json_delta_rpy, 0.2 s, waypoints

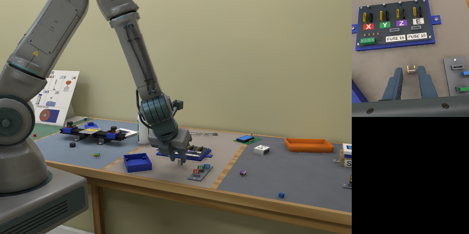R 443 -218 28, 59 10 -80, 16 -99 -1, 24. Base. Camera -357 -737 382, 81 53 -23, 55 -84 -1

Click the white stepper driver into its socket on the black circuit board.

{"arm": {"position": {"x": -0.7, "y": -1.2, "z": -0.7}, "rotation": {"roll": 0.8, "pitch": -6.6, "yaw": 0.0}}}
